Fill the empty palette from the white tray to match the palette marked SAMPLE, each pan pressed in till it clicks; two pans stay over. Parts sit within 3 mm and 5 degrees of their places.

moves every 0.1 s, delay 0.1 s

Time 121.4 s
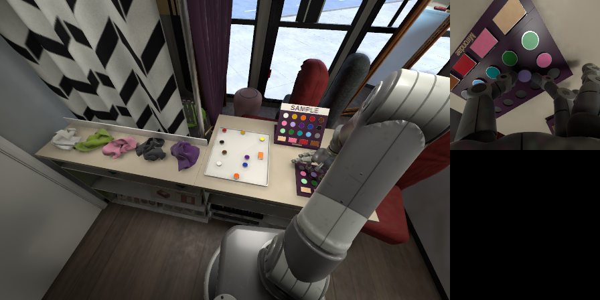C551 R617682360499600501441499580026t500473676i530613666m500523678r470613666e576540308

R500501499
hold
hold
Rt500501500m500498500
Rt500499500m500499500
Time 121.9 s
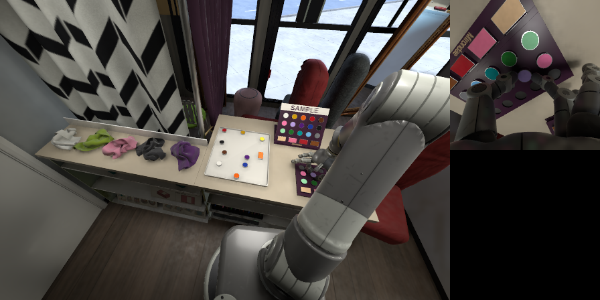C551 R617683360499600501441498580026t500473676i530613666m500523678r470613666e576540308

Rt500498500m500501500
Rt500497500m500503500
Rt500495500m500504499
Rt500494500i500503498m500506499r500503498
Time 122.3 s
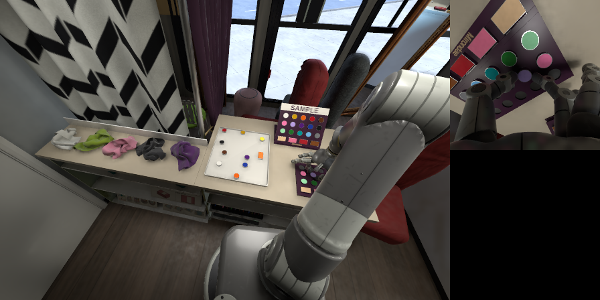C551 R617683360499600501441498580030t500472675i530613666m500525679r470613666e576540308

Rt500494501i500507495r500507495
Rt500494500i500508493m500503500r500508493
R500496500t500495501i500507494r500507494
R500489500
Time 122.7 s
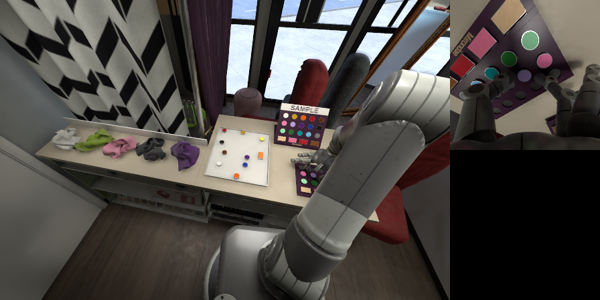C551 R617683360499600501441498580039t500468675i530619662m500530678r470620661e576540308

R495488507501500501500t500501500i500503497r500503497
R485493519503500502500t500503500r500505496
R484501521503500502500i500501499
R491507511r500503497
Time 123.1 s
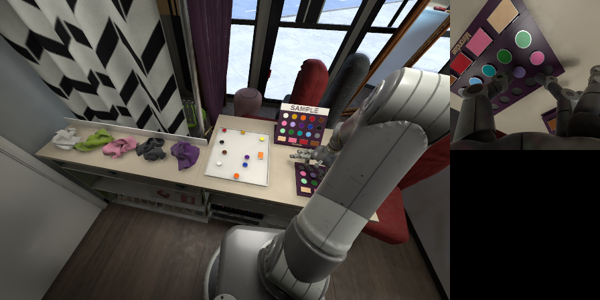C551 R614679364498600504441496580041t500465676i530623658m500530678r470620662e574539307

R498508502r500504496
R500508500r500504496
R500509501r500505496
R500509501
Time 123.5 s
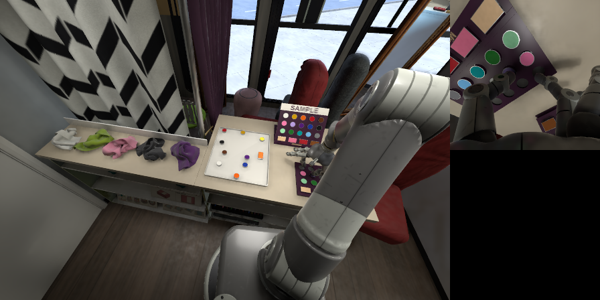C551 R612680367498600504441495581039t500468675i530624657m500530678r470621661e574540309

hold
hold
R499498501
R495490502t500498502
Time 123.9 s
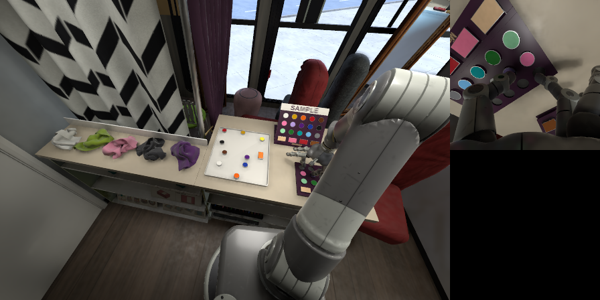C551 R612681367498600503441496581038t500469675i530624657m500530678r470625657e574540309

R482485506501500501500t500499501
R466486510
R454493513500501500500
R450498514
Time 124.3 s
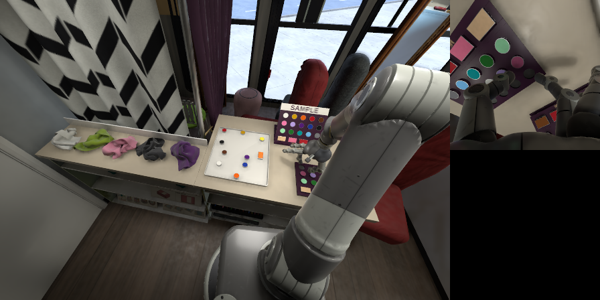C551 R602675370497600504441495581040t500467676i530624657m500530678r470625657e567536307

R448499515499500500500
R447499516499500500500t500501499
R447500516
R448500515500501500500
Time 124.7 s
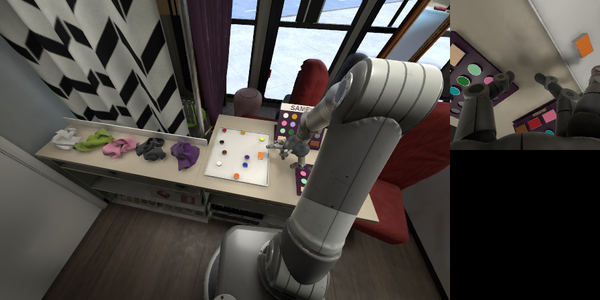C551 R578675377498600503442496581039t500467676i530624657m500530678r470625657e557536309

R448500515499501500500e474502507
R447500515
R447500515500500500500
R449500515500501500500
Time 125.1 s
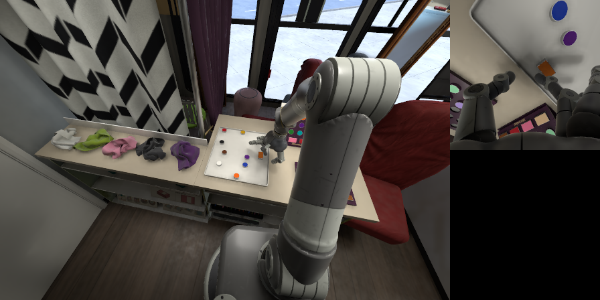C551 R555675383498600502443497582039t500468675i530624657m500530678r470625657e546536312

R454501514
R460503512499500500500
R471506508
R482509505500500500500
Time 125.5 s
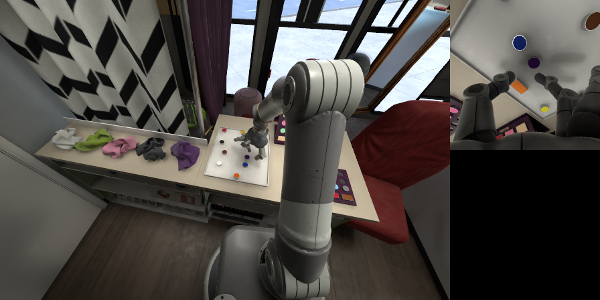C551 R536676389499600501444498583039t500468675i530624657m500530678r470625657e538539316

R492507502
R499504500
R501502499
hold
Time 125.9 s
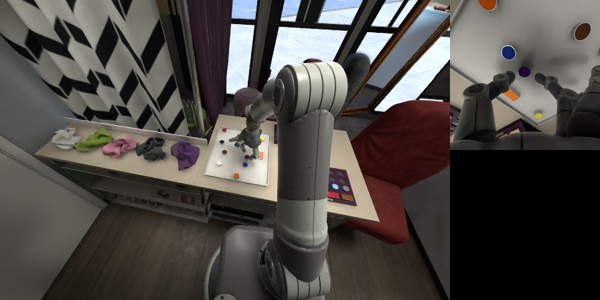C551 R532678390499600501444498583039t500468675i530624657m500530678r470625657e537540318

hold
hold
R500507501
R500513501
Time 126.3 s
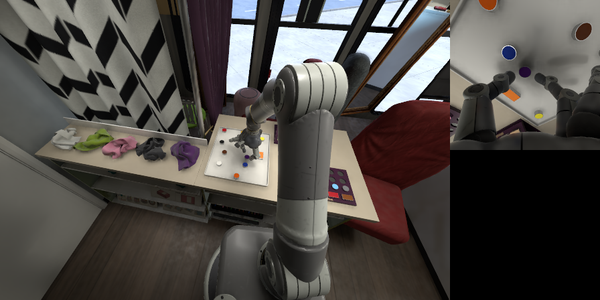C551 R532680390499600502444498583039t500468675i530624657m500530678r470625657e537541319

R500513500
R500509500
R500505500
hold
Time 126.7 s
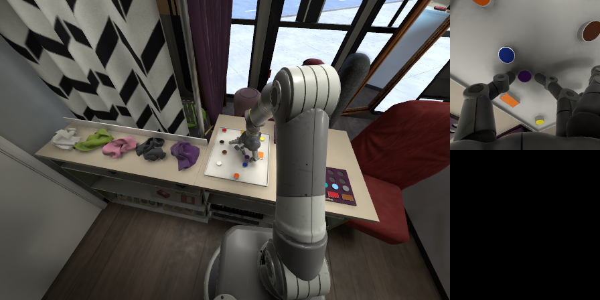C551 R532684390499600501444498583039t500468675i530624657m500530678r470625657e537543321

hold
hold
Rt500508500m500492500
Rt500501500m500498500r500499501
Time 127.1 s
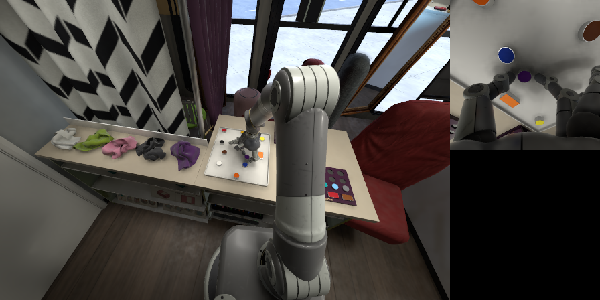C551 R532684390499600501444498583037t500469675i530624657m500529678r470625657e537543321

Rt500502500i500496504m500497499r500497503
Rt500504500i500501500m500496500r500499500
Rt500504500
Rr500502498
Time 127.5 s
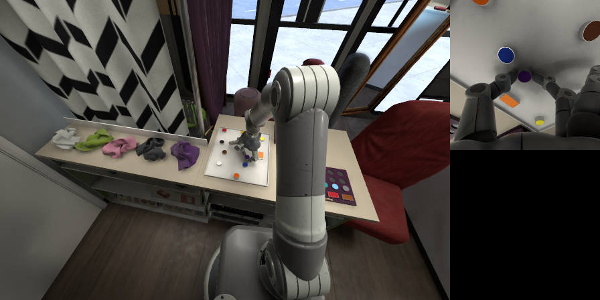C551 R532684390499600501444498583029t500473675i530624658m500525678r470622659e537543321

Rt500499500m500499500
Rt500501500i500499501m500497499r500502498
R500495500i500497502r500499500
R500486499t500503499i500496503r500498501
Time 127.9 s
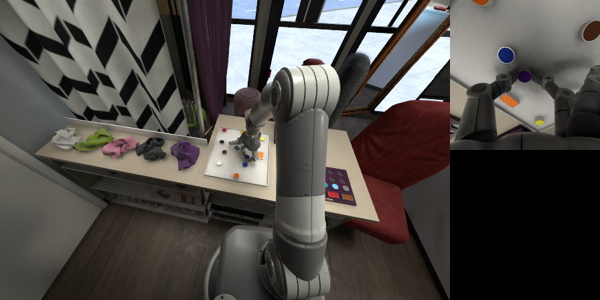C551 R532683390499600501444498583027t500473676i530622659m500523678r470619662e537543320

R508481497i500497503
R522481493i500494505r500502498
R535485489m500497499
R544492485500501500500i500497502
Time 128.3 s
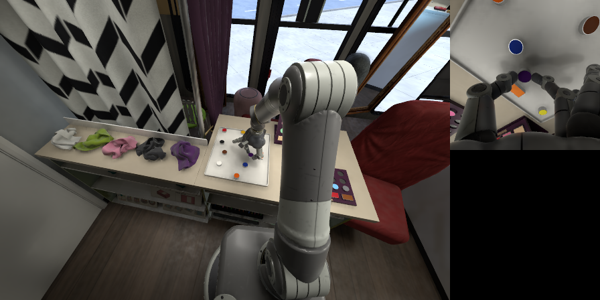C551 R541675387499600502444498583026t500474675i530616664m500523678r470613666e541538314

R549498483
R550500484i500499500r500505496
R550500484i500498501
R550500483
